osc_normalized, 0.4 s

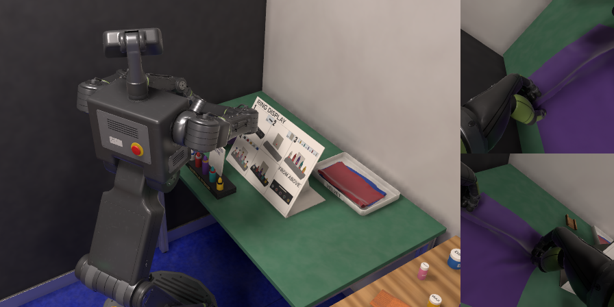R 548 25 43, 5 7 -100, 86 -50 1, 0, tips 16 40 124, 21 54 124, 5 49 121, -12 55 122, -27 57 109. L 664 193 16, -2 3 -100, -83 56 3, 29, tips 15 -24 125, 21 -68 125, 4 -68 125, -13 -70 122, -27 -72 109. Base. Camera -1089 -950 1347, 70 39 -59, 49 -87 1

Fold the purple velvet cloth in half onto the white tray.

[0.000, 0.000, 0.000, 0.000, 0.000, 0.000, 1.00, 0.000, 0.000, 0.000, 0.000, 0.000, 0.000, 0.000, 0.000, 0.000, 0.000, 0.000, 0.000, 0.000, 0.000, 0.000, 0.032, -0.021, 0.000, 0.000, 0.000, 0.000, 0.35, 0.000, 0.000, 0.000, 0.000, -0.003, 0.006, 0.000, 0.000, 0.000, 0.000, 0.000, 0.000, 0.000, 0.000, 0.000, 0.000, 0.000, 0.000]
